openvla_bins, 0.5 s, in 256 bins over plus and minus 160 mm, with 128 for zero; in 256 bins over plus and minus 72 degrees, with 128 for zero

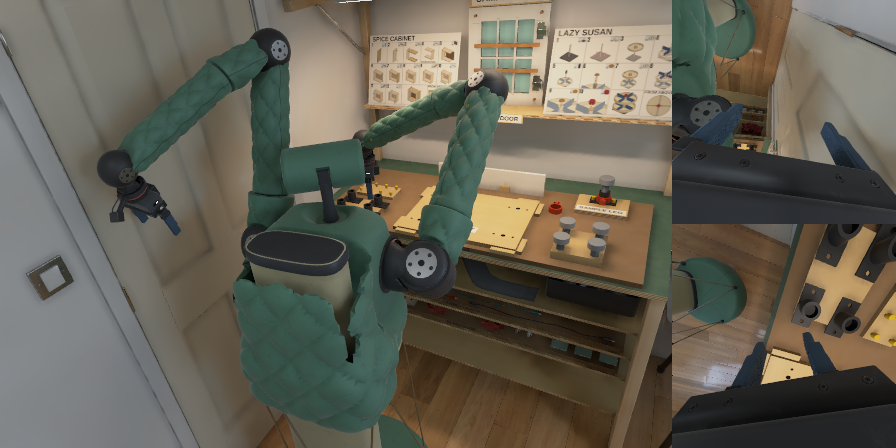R 131 -122 1774, 14 85 51, 2 -52 86, 52. L -472 0 1228, 16 61 77, -88 -27 40, 110. Base. Camera 991, -14 -85 -51

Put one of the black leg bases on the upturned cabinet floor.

128 137 157 133 157 146 120 128 128 128 128 128 128 255 128 128 128
